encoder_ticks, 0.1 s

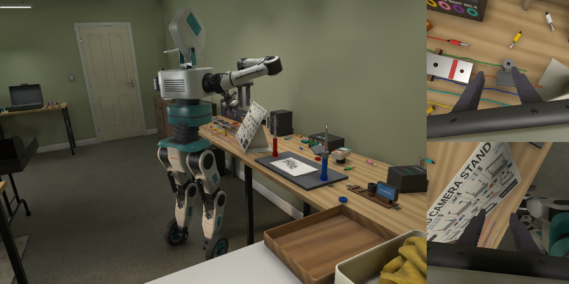R joints 131 69 -111 137 -68 92 -10, 291 -259 277, 0 0 -100, -97 25 0, 52. L joints 89 12 -110 73 -104 51 -118, 614 5 93, 39 -17 -90, -17 -98 11, 58. Torso joints 382. Base. Camera -1219 -1164 576, 75 59 -29, 60 -80 -7
3533,2835,788,3609,1276,3096,1936,52,3057,2183,796,2880,861,2628,704,58,382,0,0,2048

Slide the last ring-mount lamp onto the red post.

3533,2835,788,3609,1276,3096,1936,52,3031,2128,786,2805,849,2591,603,58,382,0,0,2048
